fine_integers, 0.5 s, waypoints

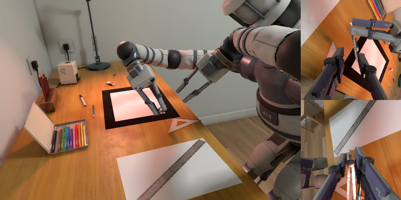R 472 -49 862, -30 62 -72, 85 -17 -50, 16. L 380 -51 902, 61 -29 -73, 50 -58 65, 28. Camera 633 573 1201, -19 -88 -43, -97 24 -6
47186,-4927,86154,-19633,-13567,-1421,1639,38025,-5115,90162,22988,9890,6452,2755

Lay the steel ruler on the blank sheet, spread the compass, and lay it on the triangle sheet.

48022,-5435,88140,-19618,-10363,-786,808,39554,-9353,88492,22925,9813,6424,2753
